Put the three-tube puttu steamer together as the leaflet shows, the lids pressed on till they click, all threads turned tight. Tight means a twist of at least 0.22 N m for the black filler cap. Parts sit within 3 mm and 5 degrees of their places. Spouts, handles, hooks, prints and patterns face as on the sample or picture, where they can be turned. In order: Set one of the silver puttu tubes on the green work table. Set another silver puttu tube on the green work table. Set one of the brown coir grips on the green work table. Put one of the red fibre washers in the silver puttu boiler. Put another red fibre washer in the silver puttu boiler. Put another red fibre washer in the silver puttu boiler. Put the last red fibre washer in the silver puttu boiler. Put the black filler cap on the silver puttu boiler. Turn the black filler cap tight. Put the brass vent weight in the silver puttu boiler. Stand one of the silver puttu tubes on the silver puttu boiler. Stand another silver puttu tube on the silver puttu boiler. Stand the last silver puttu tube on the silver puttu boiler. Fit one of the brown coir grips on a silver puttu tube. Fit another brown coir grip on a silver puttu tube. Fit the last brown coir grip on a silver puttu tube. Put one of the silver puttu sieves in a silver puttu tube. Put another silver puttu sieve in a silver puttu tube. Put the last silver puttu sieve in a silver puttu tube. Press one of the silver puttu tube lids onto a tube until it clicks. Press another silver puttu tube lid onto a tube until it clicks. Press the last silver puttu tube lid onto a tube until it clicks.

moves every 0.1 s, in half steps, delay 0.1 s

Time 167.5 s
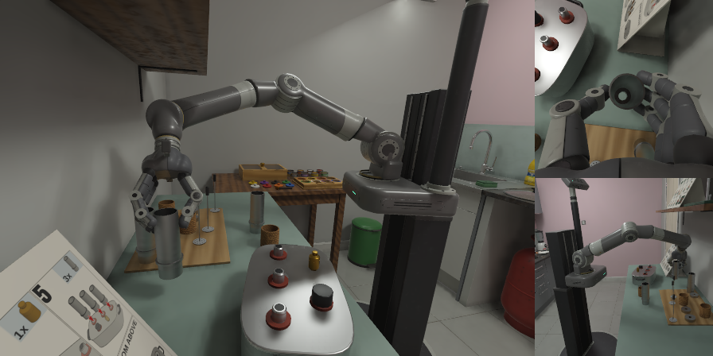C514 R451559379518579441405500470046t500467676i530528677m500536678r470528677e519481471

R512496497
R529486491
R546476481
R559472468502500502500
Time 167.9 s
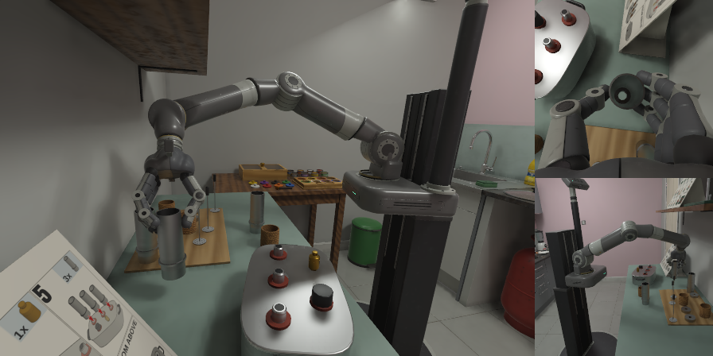C514 R454558378519579441405500470046t500467676i530528677m500536679r470528677e521479472

R566470453
R572466438
R574466434500498502500
R574466434
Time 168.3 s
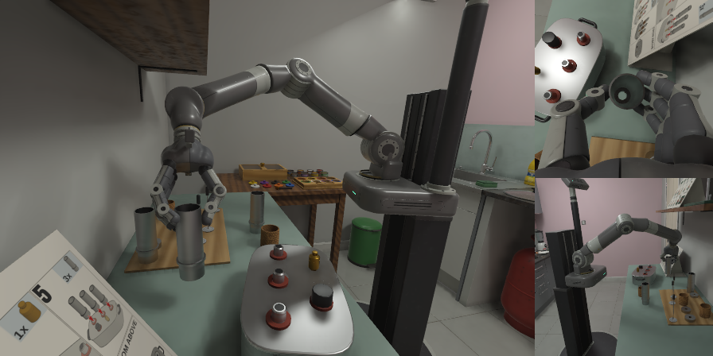C514 R468551368518579442405500470046t500467676i530528677m500536679r470528677e527468470

R578466436502500502500
R578466438
R583466441
R583470445500500502500e534466482
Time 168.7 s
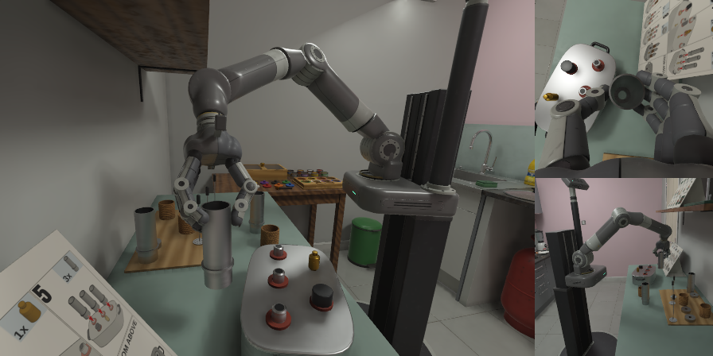C514 R485544353517580443405498470046t500467676i530528677m500536679r470528677e535458464

R581474450
R580480456
R569488465
R556496472
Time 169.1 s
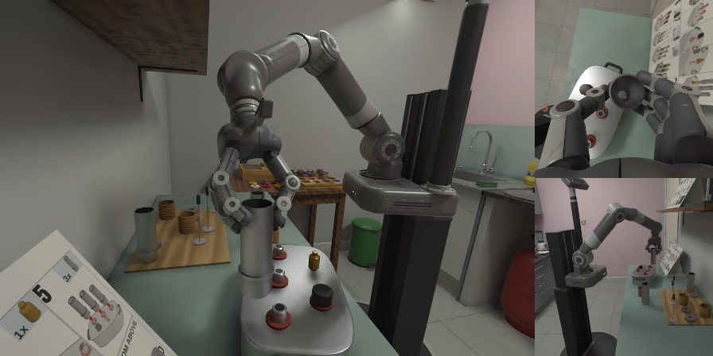C514 R503539342516581443405497470046t500467676i530528677m500536679r470528677e543451460

R534500480
R515500490
hold
hold
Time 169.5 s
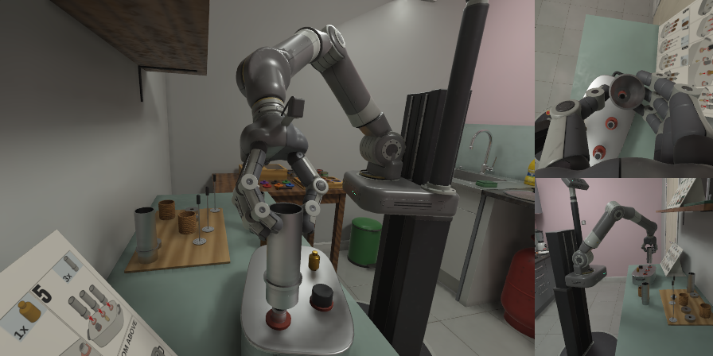C514 R512538337516581443405497470046t500467676i530528677m500536679r470528677e546449458

hold
hold
R500510502502500502500
R500520502502500504500
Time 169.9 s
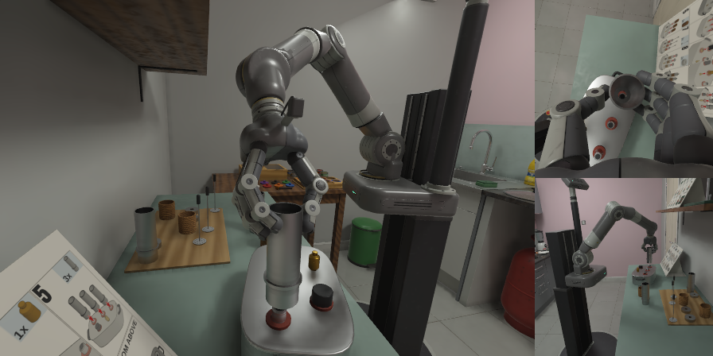C514 R512539337516581443405497470046t500467676i530528677m500536679r470528677e546449458

R500520500502500504500
R500518502
R500516502
R500516500
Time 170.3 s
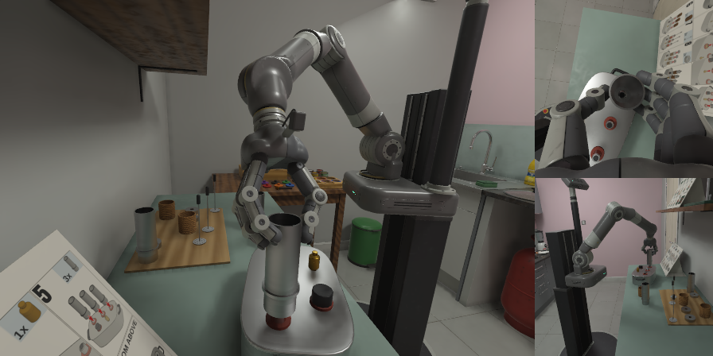C514 R512543337514582445405496470046t500467676i530528677m500536679r470528677e546450457

R500516500
R500516500
R500516500
R500514502
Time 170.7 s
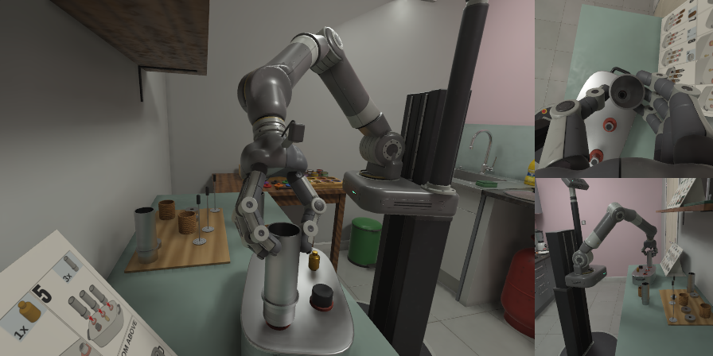C514 R512547337514582444405496470046t500467676i530528677m500536679r470528677e544451456

R500508502
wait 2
Rt500504499m500493498
Rt500499500i500499500m500499500r500499500
Rt500498500i500502500m500502500r500502500
Rt500497500i500503500m500503500r500503500
